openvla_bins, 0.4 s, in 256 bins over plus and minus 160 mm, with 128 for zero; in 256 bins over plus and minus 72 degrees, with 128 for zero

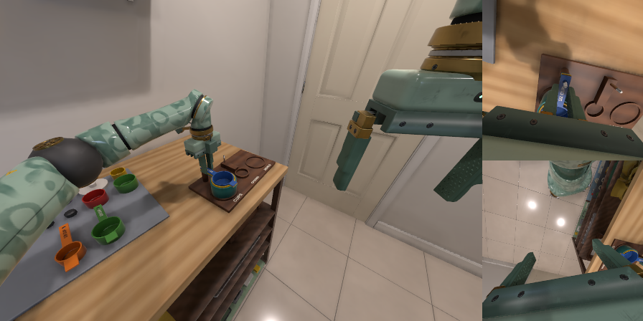R 188 29 198, 0 83 55, -99 -8 13, 110. L -117 26 559, 1 83 55, 59 -45 67, 17. Base. Camera 411, 0 -83 -55

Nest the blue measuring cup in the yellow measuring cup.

128 128 128 128 128 128 255 128 128 128 128 128 128 83 128 128 128
